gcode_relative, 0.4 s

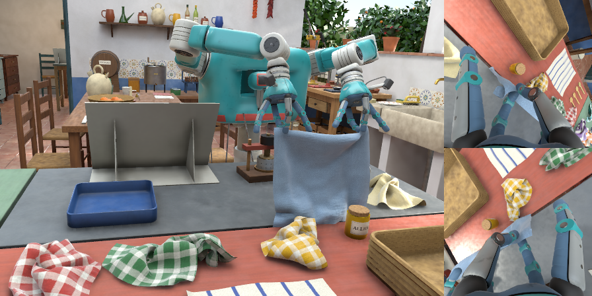R 652 -188 251, 42 -2 -91, -91 -5 -42, 0, tips 0 -7 124, 76 0 122, 0 5 126, -75 0 122. L 674 33 254, 57 -8 -82, 82 6 56, 0, tips 0 4 125, 85 0 118, 0 -6 123, -83 0 119. Base. Camera 1489 -644 452, -91 32 -26, 32 95 4

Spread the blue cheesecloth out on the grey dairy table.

T1 G91 G1 X-33.6 Y2.5 Z-33.5 A0.3 B4.8 C-0.4 S0.0
T2 G91 G1 X-32.7 Y2.9 Z-32.6 A0.9 B5.5 C-0.1 S0.5
